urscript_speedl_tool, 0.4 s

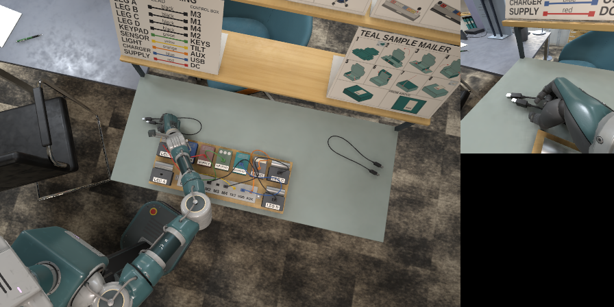R -326 1280 348, -59 80 10, 19 2 98, 11, tips 15 28 125, 15 65 125, 6 43 75, -10 40 66, -21 39 60. Base. Camera 2155, -1 99 16, 100 1 0

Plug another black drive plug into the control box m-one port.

speedl(in_tool([0.044, 0.003, 0.037, -0.10, 0.18, -0.07]), a=5)
rq_move(226)
set_thumb([0.000, 0.000, 0.000])
set_index([0.000, 0.000, 0.000])
set_middle([0.000, 0.000, 0.000])
set_ring([0.000, 0.000, 0.000])
set_little([0.000, 0.000, 0.000])
set_base([0.000, 0.000, 0.000])
